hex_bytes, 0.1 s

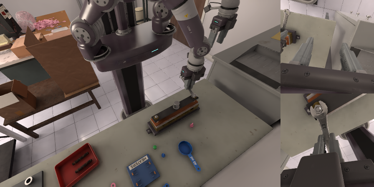R 211 502 462, -1 100 -1, -98 -1 -18, 13. L 343 344 599, -1 100 1, 87 1 48, 60. Base. Camera 1436, -7 76 65, 100 9 0

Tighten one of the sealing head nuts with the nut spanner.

7F47CB7FF81480D8E3FFF8047FF7FF8008008005C0800800800
